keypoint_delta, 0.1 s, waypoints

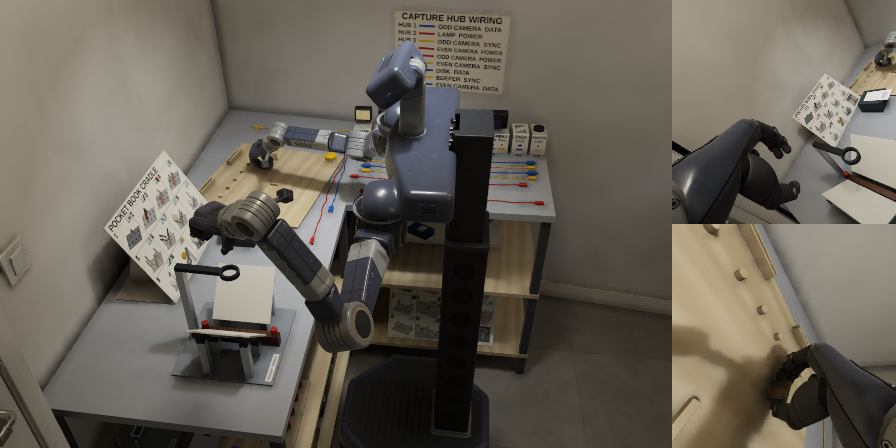R -329 1228 2048, 16 88 44, -94 -1 34, 24, tips 15 28 124, 24 68 125, 6 68 125, -10 40 65, -21 39 58. L -289 800 1039, -24 94 24, 66 34 -67, 39, tips 15 -20 125, 24 -73 126, 7 -73 125, -10 -41 66, -21 -39 60. Base. Camera 1260, -3 60 80, 100 5 0

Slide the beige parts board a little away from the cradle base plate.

R496498506484500506516500494t502522492i499487497m500489496r500500496l501500497 L499500500499498503504502497t500499499i500501499m500500500r500500500l500500500 B500500500
